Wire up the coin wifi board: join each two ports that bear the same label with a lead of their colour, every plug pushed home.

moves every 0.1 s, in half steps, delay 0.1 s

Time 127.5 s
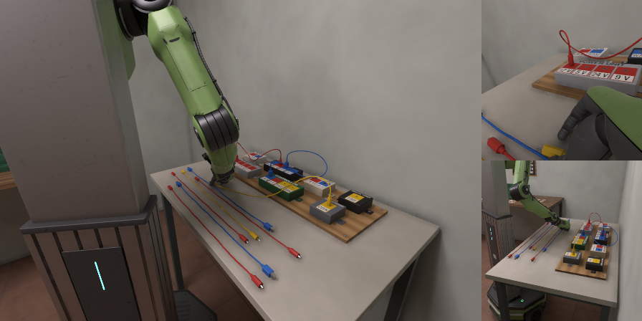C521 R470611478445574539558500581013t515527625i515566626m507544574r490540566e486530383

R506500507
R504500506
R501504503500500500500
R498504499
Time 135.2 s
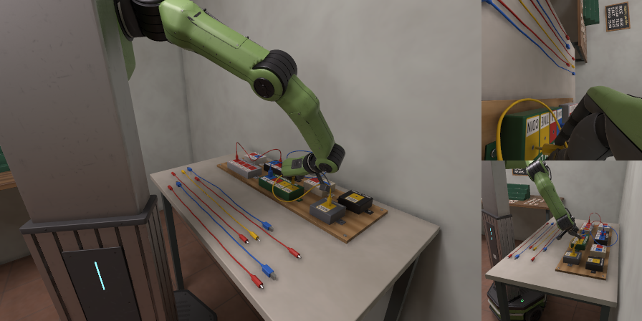C521 R547592443520568571405495531001t515534625i516556626m507544564r490538559e519502393

R498510499500506500500
R500510500500506500500
R500510500500506500500
R502512501498506499500
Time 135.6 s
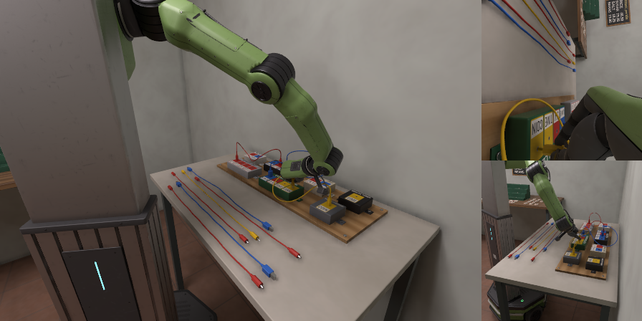C521 R547594443522568570406495534001t513534625i516556626m507544564r490538559e518504393

R504514500498506499500
R504512500500506500500
R504508500
hold
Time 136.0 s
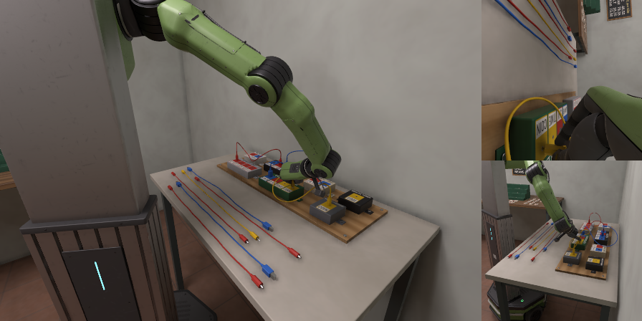C521 R547596443525568569408495538000t511535625i516556626m507544564r490538559e517506393

R504506500498502499500
hold
Rt504515495i503484494
R500502500500500500500t502505499i501495499
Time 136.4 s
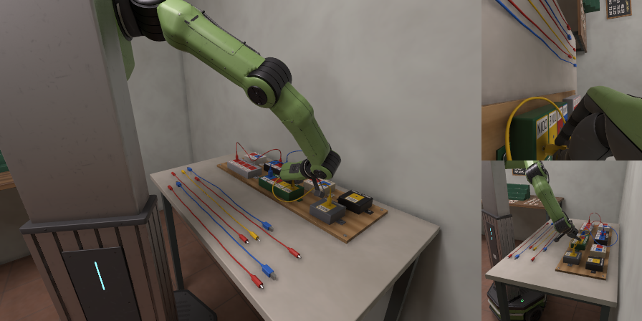C521 R547596443525568569408495538000t511535625i516556626m507544564r490538559e517506393

R500498500499498502500t500499500i500501500
R500498500t500498500i499502500
R500496500500498500500t500496500i499503499
R501490503500494496500t500496500i499504500
